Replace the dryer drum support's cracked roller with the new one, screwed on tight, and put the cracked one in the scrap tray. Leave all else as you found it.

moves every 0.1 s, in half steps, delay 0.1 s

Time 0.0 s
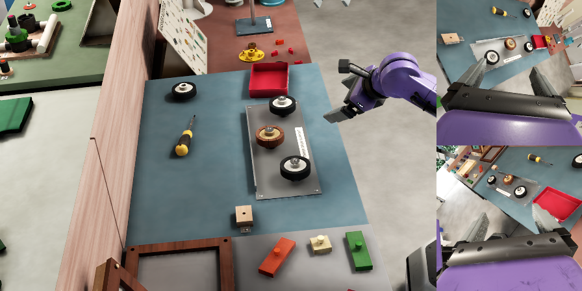C535 R567717730454551427426524563094e676697776 L550712583451561562552464577094e644712511

hold
B504500503
B513500512
B527501524
R492504498 L494504498 B540501537
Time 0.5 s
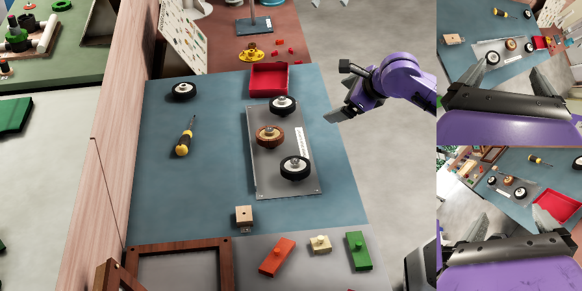C535 R564717729455551426425524562094e673697776 L550712581449561561551464578094e644712511

B552502547
B560503554
R496500498 B567504561
B569504562
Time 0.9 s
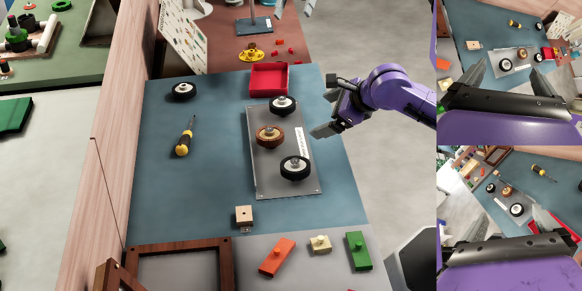C535 R531717714466551421418524551094e638697776 L537712566442561554540464584094e641712509

B569504561
B565504557
B558503552
L504498499 B549502543
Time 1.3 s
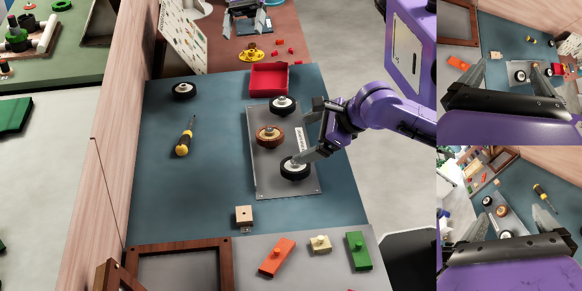C535 R494717689480551417410524537094e588697769 L525712545434561543525463590094e637713506

B537501532
L506496502 B524501521
hold
R509496505 L505496504
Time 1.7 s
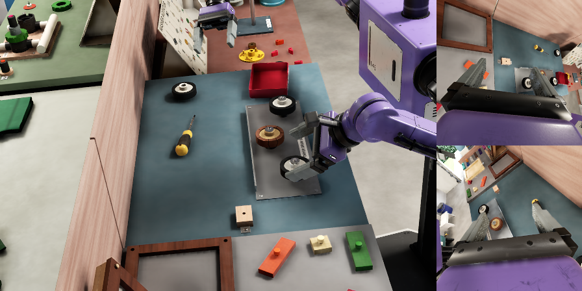C535 R477718675487551415408524529094e560697761 L519713533431561538518463591094e635713504

hold
R505498504
hold
hold
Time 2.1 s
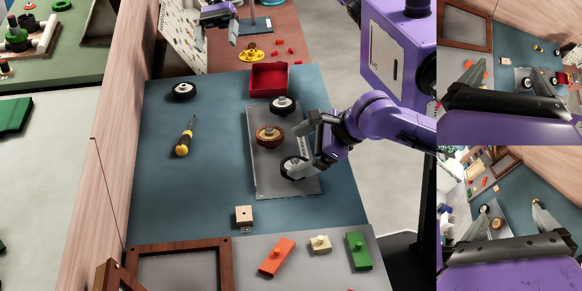C535 R478717676486551415407524529094e560697761 L520712534430561538518464591094e635712504

hold
hold
hold
hold
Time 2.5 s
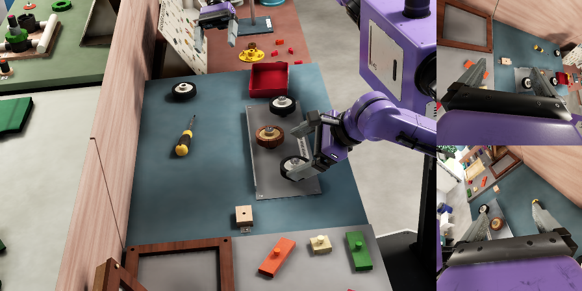C535 R478717676486551415407524529094e560697761 L520712534430561538518464591094e635712504

hold
E491501
E467505
E432510
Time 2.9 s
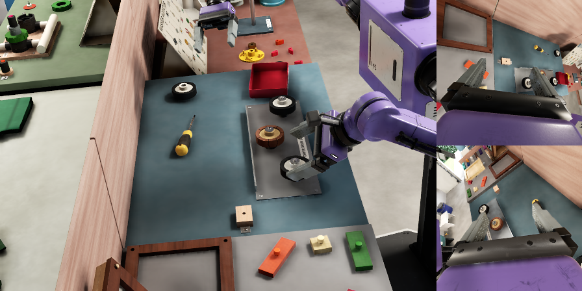C535 R478717676486551415407524529094e560697761 L520712534430561538518464591094e635712504

E397515
E372519
E361521
E367520
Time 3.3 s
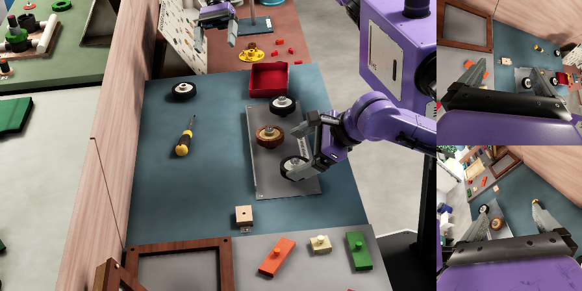C535 R478717676486551415407524529094e560697761 L520712534430561538518464591094e635712504

E388517
E424511
hold
hold
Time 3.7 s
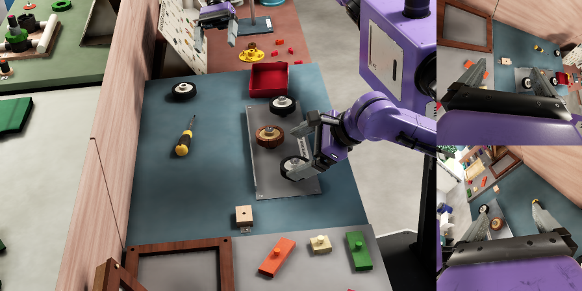C535 R478717676486551415407524529094e560697761 L520712534430561538518464591094e635712504

hold
hold
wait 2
R494512497505498502462
R484528493513496502500
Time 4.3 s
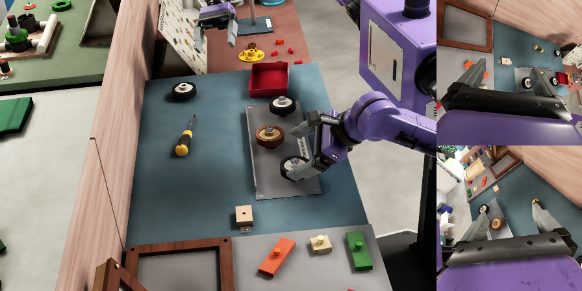C535 R478717676486551415407524529094e560697761 L520712534430561538518464591094e635712504

R470552487524492502500
R460572481533490502500
R451586477540488503500
R446592477543486503500
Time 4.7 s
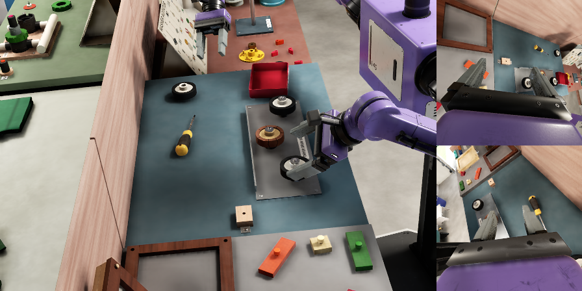C535 R474724674489560421406520528056e554691757 L520712534430561538518464591094e635712504

R444592478544486505500
R444592478546486504500
R444592478547488506500
R444592478545488507500
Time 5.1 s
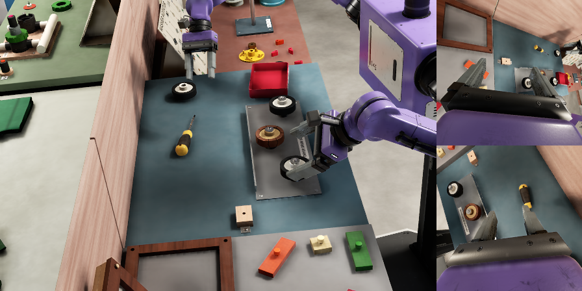C535 R465740670494578438403511524056e541682744 L520712534430561538518464591094e635712504

R445592480542488506500
R450590480540488505500
R459584480532490505500
R470576480524494502500
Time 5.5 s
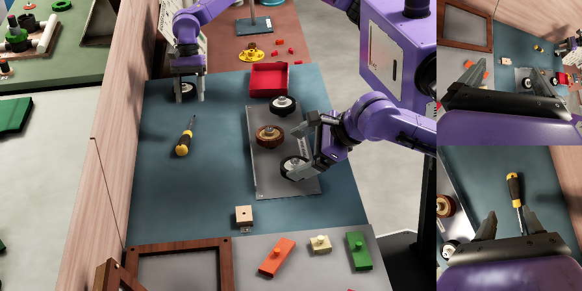C535 R455756666496591460402503518056e528681727 L520712534430561538518464591094e635712504

R482558485513498502500
R491542489
hold
R499510498
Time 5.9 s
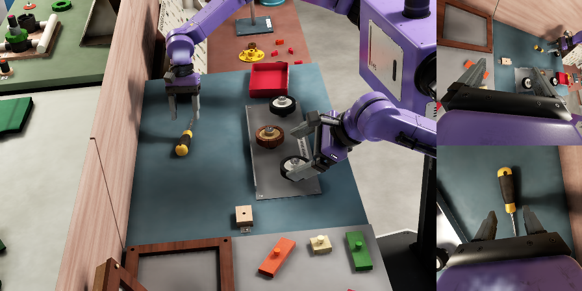C535 R451767663496595470401501515056e523685718 L520712534430561538518464591094e635712504

hold
R500500500
hold
R500500500
R499506498
R500516496
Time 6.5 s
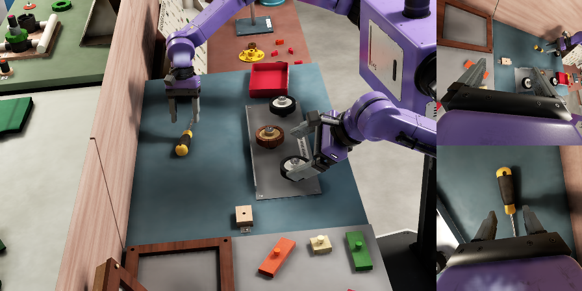C535 R451768663495595469401500515056e522686717 L520712534430561538518464591094e635712504

R500532491e492510486
R499544489
R497552486500502500500
R497552486
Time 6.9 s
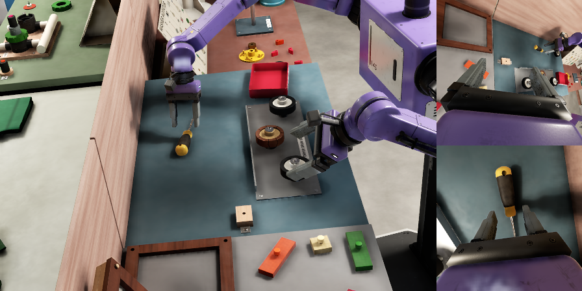C535 R451773662495595469401500515056e521687716 L520712534430561538518464591094e635712504

R498544488
R500532491
R500516496
hold
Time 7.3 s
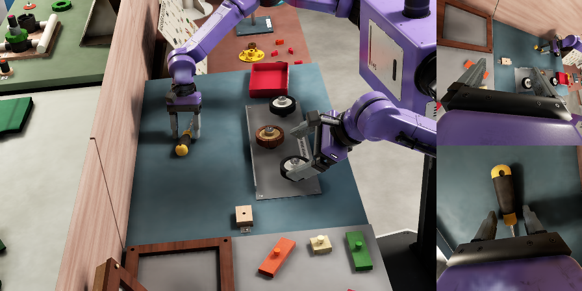C535 R450781660495595470401500516056e519692713 L520712534430561538518464591094e635712504

hold
R500500500500500500460
R500500500500500500460
R500500500500500500465
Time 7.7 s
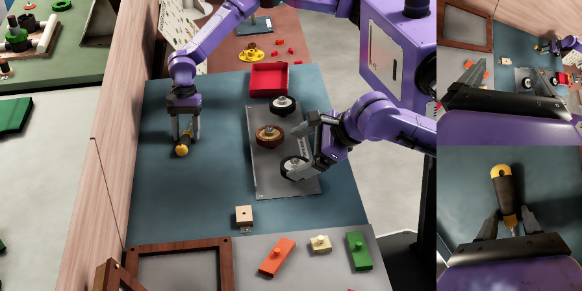C535 R450782659495595469401500516035e519692713 L520712534430561538518464591094e635712504

hold
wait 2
R500484500 L500498516497504499462
R503462501 L499496535496510500500
R514428497495498498500 L500492569490520499500
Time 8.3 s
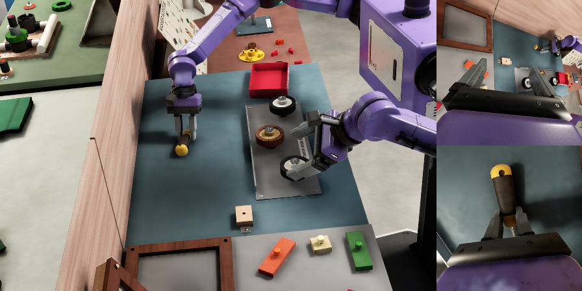C535 R451781659495595470401500516030e519692713 L520712534431561538518464591076e635712504

R529400495487494498500 L498488595487526501500
R543386490483490498500 L498486616484532500500
R552384491480488497500 L499486625484534500500
R559400487476486498500e541464562 L498486627483536498500
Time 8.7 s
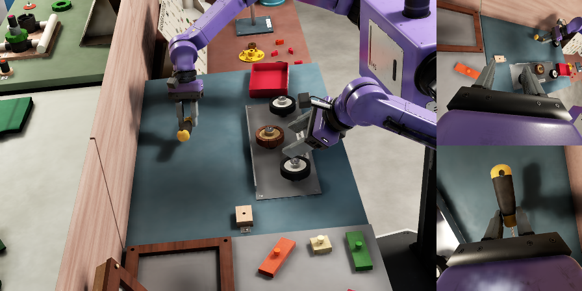C535 R454767658496593464401501514030e523685719 L520711548436564542530470591056e630706503

R565414484469484494500e542482566 L498486627481536499500
R573432482465480495500e541500569 L498486627482536501500
R578442484459478493500e540516572 L498486627482536501500
R584450483458478494500 L498486627484536500500
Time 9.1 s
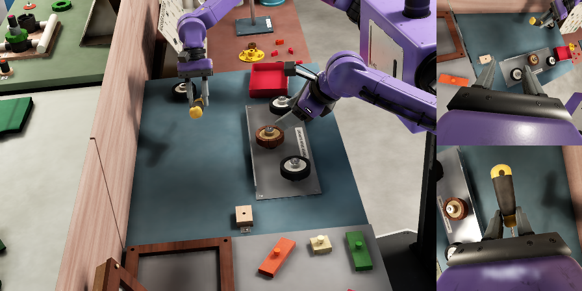C535 R465751656501586450400504505030e530681730 L519708570446570547549480585056e618693503

R587452483458478494500 L498486627483536498500
R590454481458478494500 L497486626483536498500
R591454483458476494500 L497486626484536500500
R593454482458476494500 L497484626484536500500
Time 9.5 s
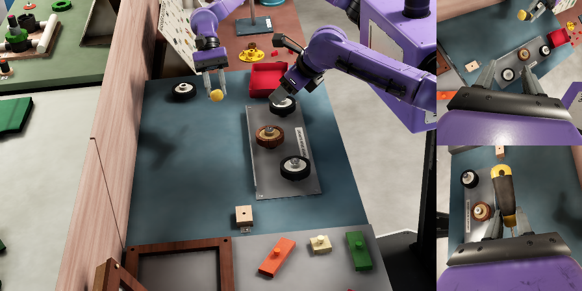C535 R479743653511572431401507491030e537685742 L519706592458576550566488574056e604678509

R592454485458476494500 L497484626484536500500
R592454485458478494500 L497484626484536500500
R592454488458478494500 L498486623484536500500
R591454486459478493500 L497488621484534500500
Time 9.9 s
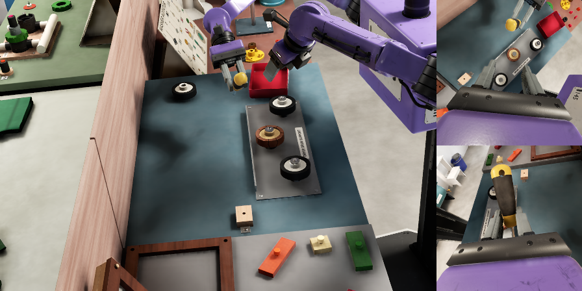C535 R495735650524552418403506476030e544692750 L518704613469581549580494560056e588666521

R584456487460480495500 L497492614485532502500
R570464490468482495500 L495506597489526501500
R550474495476488498500 L493518573493518499500
R528486496487492498500 L491522546497510499500
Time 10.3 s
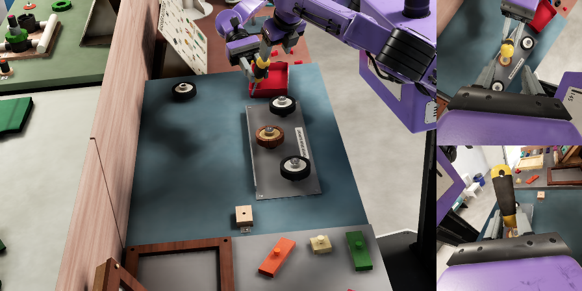C535 R509728648535532412407501464030e549697755 L518703633478586546590499543056e575660537

L492520523
R503498498 L496512509
hold
hold
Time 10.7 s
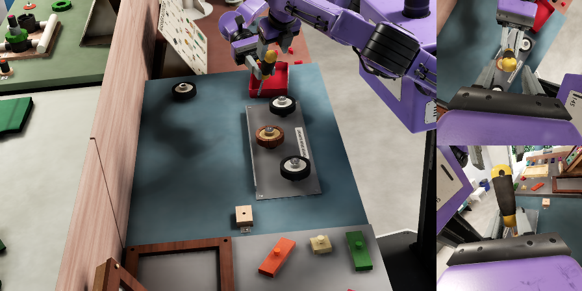C535 R513726648538527412408500460030e550698756 L517706639481587546592499539056e570660542

hold
hold
L497508504
L497516506
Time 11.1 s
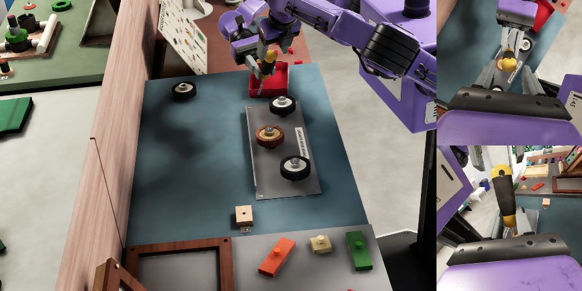C535 R513726648538527412408500460030e550698756 L517707639481587546592499539056e570660542

L493532516
L492542523
L491552528498500501500
L488550527
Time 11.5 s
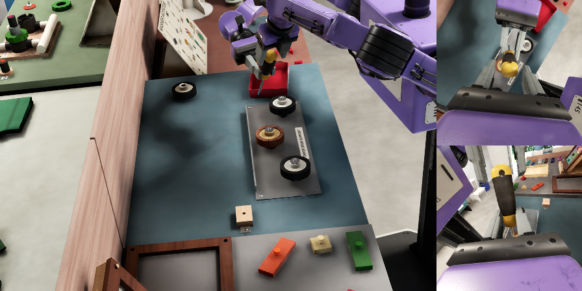C535 R513726648538527412408500460030e550698756 L515712642481587546592500539056e568661544

L489544522
L493530516
L498516508
hold
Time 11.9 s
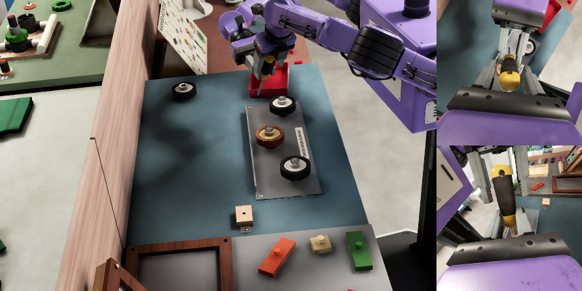C535 R513726648538527412408500460030e550698756 L514719646480587546592500539056e564663547

hold
L500500500501500502460
L500500500500500500460
L500500500500500500460
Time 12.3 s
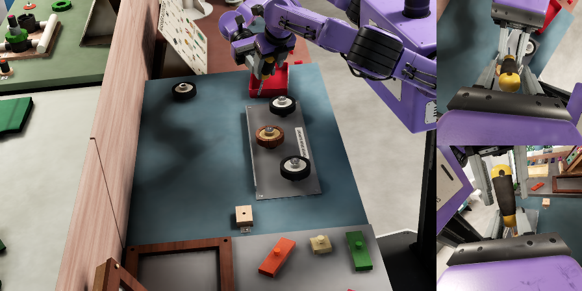C535 R513726648538527412408500460030e550698756 L514720646480587546592500539038e564663547

L500500500500500500490
L500500500500500500490
L502500499500500500490
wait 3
L500500500
hold
hold
R502500499500500500526
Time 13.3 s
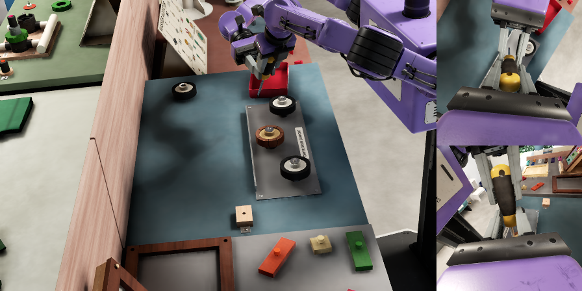C535 R513726648538527412408500460030e550698756 L514720646480587546592500539035e564663547

hold
hold
hold
R496498509
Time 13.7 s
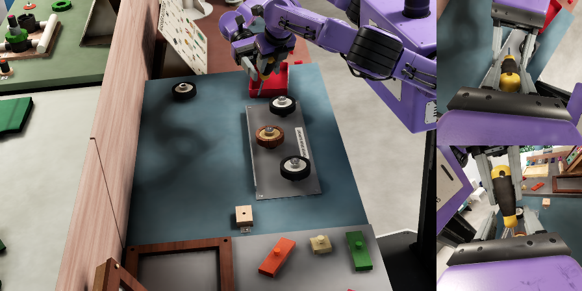C535 R513726648538527412408500460056e550698756 L514720646480587546592500539035e564663548

R490494524
R480488546502502499500
R470486569504504500500
R466492579513510499500 L500498500498502501500
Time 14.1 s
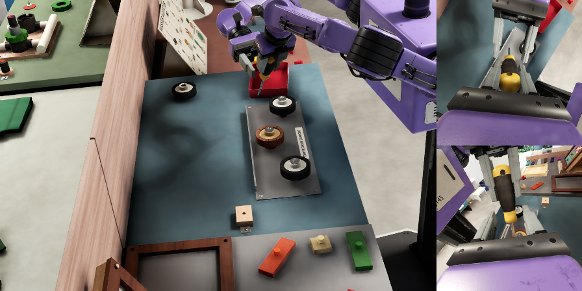C535 R511725652538527411408501461056e551699757 L514720646480587546592500539035e564663548

R469502575521516497500 L502496499496506500500
R475514562532522496500 L501494497490512499500
R477522554537524496500 L500494496483520498500
R481528547538526495500 L499492494477526497500
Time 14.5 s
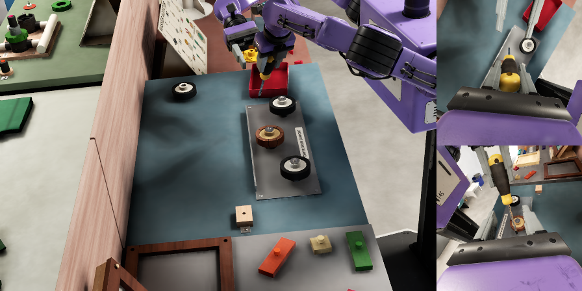C535 R506726665530538412405507471056e558701760 L514719646482588543594501535035e564663548

R482530545538526495500 L499492494473530497500
R484534541540528494500 L499492494473532497500
R486536536541528495500 L498492492471532498500
R487542526541528495460 L497494490471532498500
